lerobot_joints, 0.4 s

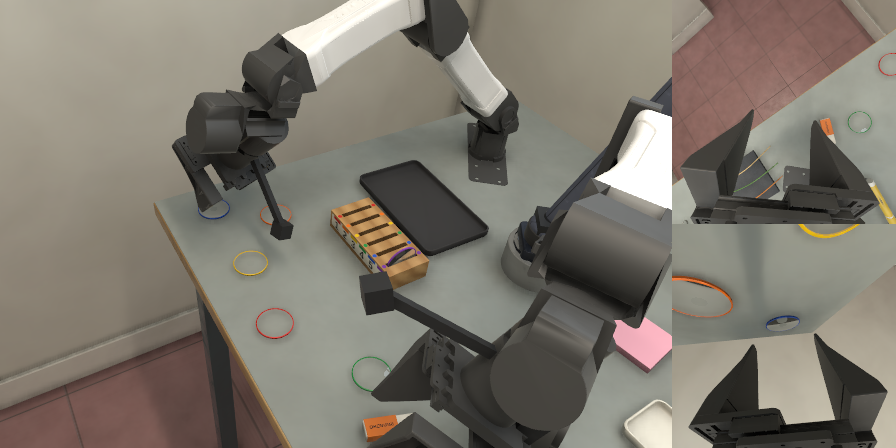R joints 43 45 64 55 130 68, 485 -13 43, 59 -33 -74, 51 86 3, 75. L joints -63 -53 137 72 68 112, 217 389 156, 50 18 -85, -9 -96 -25, 75. Camera 241 663 621, 7 -74 -66, -99 -15 6
{"right_j1.pos": 42.8, "right_j2.pos": 45.1, "right_j3.pos": 63.9, "right_j4.pos": 54.9, "right_j5.pos": 130.0, "right_j6.pos": 67.8, "right_grip.pos": 100, "left_j1.pos": -63.2, "left_j2.pos": -53.4, "left_j3.pos": 137.5, "left_j4.pos": 71.7, "left_j5.pos": 68.4, "left_j6.pos": 112.5, "left_grip.pos": 100}

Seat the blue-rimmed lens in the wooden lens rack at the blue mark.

{"right_j1.pos": 42.5, "right_j2.pos": 46.7, "right_j3.pos": 64.0, "right_j4.pos": 51.7, "right_j5.pos": 133.7, "right_j6.pos": 66.0, "right_grip.pos": 100, "left_j1.pos": -63.2, "left_j2.pos": -53.4, "left_j3.pos": 137.4, "left_j4.pos": 71.7, "left_j5.pos": 68.4, "left_j6.pos": 112.5, "left_grip.pos": 100}
